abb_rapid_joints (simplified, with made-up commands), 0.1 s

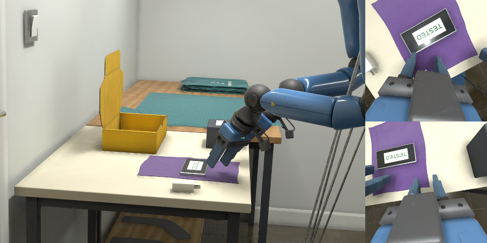R joints -41 -28 115 -30 -58 51, 357 -100 58, 64 0 -76, 0 -100 0, 34. L joints -28 -15 107 0 -62 -12, 406 44 42, 44 -24 -87, -61 -79 -9, 49. Torso joints 758. Base. Camera 336 1684 510, 10 -97 -21, -99 -12 4
T_ROB_R: MoveAbsJ [-41.2,-28.1,114.7,-30.2,-58.2,51.0], v10, fine, tool0;
T_ROB_R: g_MoveTo 33.8;
T_ROB_L: MoveAbsJ [-27.6,-15.4,107.4,0.4,-62.2,-11.8], v10, fine, tool0;
T_ROB_L: g_MoveTo 49.4;
Set_torso [758.0];
Set_base [0.0,0.0,0.0];

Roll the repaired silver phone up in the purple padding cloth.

T_ROB_R: MoveAbsJ [-44.1,-26.5,110.9,-32.0,-57.7,55.1], v200, fine, tool0;
T_ROB_L: MoveAbsJ [-33.9,-21.2,109.3,-12.7,-55.7,15.8], v600, fine, tool0;
T_ROB_L: g_MoveTo 40.4;
Set_base [0.0,-0.1,0.0];
